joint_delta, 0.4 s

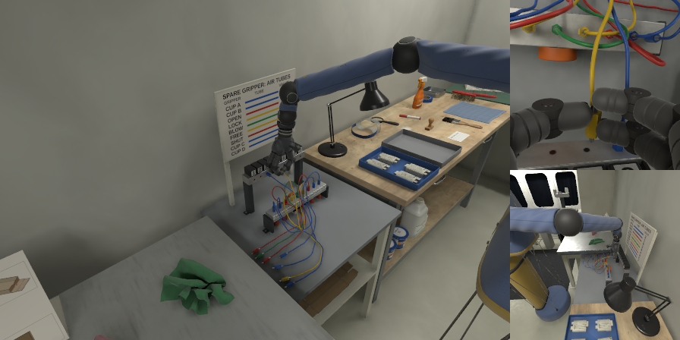R joints 90 23 -109 70 -65 12 54, 931 -123 203, 1 18 -98, 8 98 18, 1, tips 0 -14 159, 15 6 161, -15 12 161. Torso joints 936. Base. Camera 175 685 941, 63 -55 -54, -69 -72 -7

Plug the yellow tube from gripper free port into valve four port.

R490493497484509495490499t500512492i500489493m500489494 B500500500
